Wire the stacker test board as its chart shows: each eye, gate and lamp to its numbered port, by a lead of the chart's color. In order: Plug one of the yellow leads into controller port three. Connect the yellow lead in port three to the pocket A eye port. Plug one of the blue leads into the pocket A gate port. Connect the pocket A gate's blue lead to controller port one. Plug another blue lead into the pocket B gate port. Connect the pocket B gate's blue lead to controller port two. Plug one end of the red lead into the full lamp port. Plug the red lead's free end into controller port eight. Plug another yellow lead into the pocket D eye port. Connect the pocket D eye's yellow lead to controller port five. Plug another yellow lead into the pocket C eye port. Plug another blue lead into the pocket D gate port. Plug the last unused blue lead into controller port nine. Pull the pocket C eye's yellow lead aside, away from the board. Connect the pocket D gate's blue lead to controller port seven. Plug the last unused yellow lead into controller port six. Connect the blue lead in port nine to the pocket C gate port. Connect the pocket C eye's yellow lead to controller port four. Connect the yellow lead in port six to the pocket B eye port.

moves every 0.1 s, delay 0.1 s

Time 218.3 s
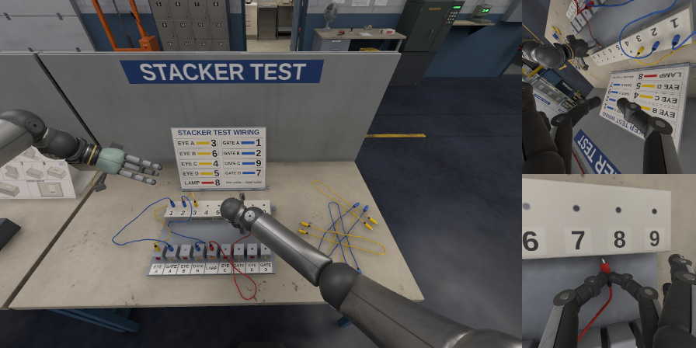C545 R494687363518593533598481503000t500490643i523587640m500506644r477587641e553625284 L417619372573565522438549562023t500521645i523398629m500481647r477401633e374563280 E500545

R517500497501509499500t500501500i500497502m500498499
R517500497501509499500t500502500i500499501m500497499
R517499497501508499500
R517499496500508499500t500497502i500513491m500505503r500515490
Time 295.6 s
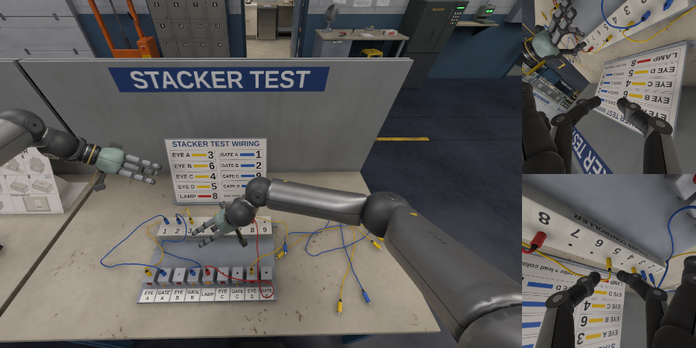C545 R473660348464585537424496435023t500478645i523602630m500519646r477602630e575595311 L417619372573565522438549562023t500521645i523398629m500481647r477401633e375562280 E500545

R544484475483510503500
R547493473483510503500e536497493
R547497473483510503500e539485495
R547498473483510502500e542475496
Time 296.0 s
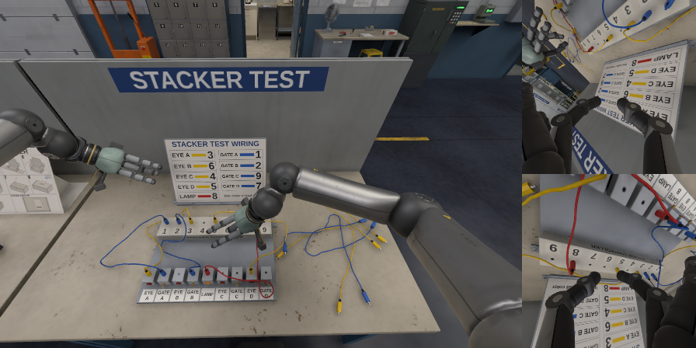C545 R493654336463591519416477451023t500478645i523602629m500519646r477602629e593591309 L417619372573565522438549562023t500521645i523398629m500481647r477401633e374562280 E500545

R546499473483510501500e540480492
R547499473483510500500e540482488
R548499472483511500500e539485484
R548498472483511500500e536489481
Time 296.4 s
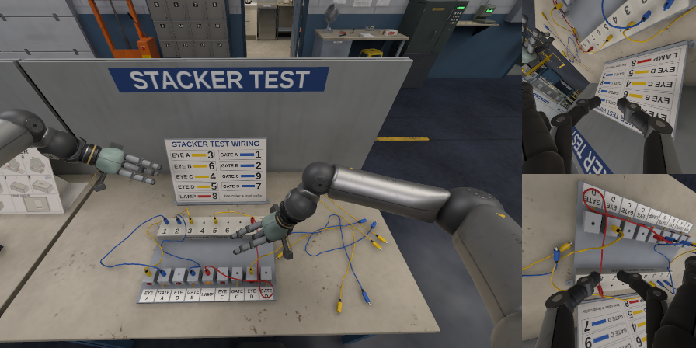C545 R514654325465593503410467472023t500478645i523602629m500519646r477602629e611583303 L417619372573565522438549562023t500521645i523398629m500481647r477401633e374563280 E500545

R547499472483510499500e533487481
R546499474484510498500e530482482
R547499474484510497500e529483480
R547500473484510497500e527483479
